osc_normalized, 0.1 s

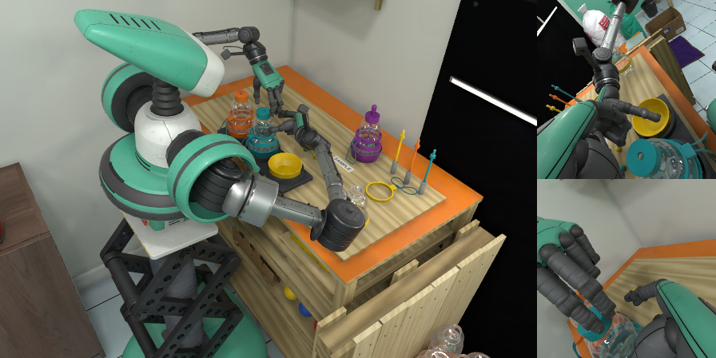R 423 111 1023, -45 82 -34, 88 48 0, 96, tips 15 -12 123, 24 101 126, 7 104 125, -10 41 60, -22 40 56. L 412 139 1075, 0 0 -100, -7 100 0, 68, tips 16 -4 125, 24 -87 126, 6 -87 126, -10 -40 62, -22 -40 55. Base. Camera -295 -858 1848, 44 61 -66, 82 -57 2

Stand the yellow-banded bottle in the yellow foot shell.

[0.009, -0.135, 0.031, -0.085, -0.050, 0.000, -1.00, 0.000, 0.000, 0.000, 0.000, 0.000, 0.000, 0.000, 0.000, 0.000, 0.000, 0.001, 0.007, 0.000, 0.000, 0.000, 0.123, 0.027, -0.050, 0.000, 0.000, 0.076, -0.42, -0.006, -0.006, 0.000, 0.000, 0.000, 0.000, 0.000, 0.000, 0.000, 0.000, 0.001, 0.007, 0.004, 0.011, 0.007, 0.000, 0.000, 0.000]
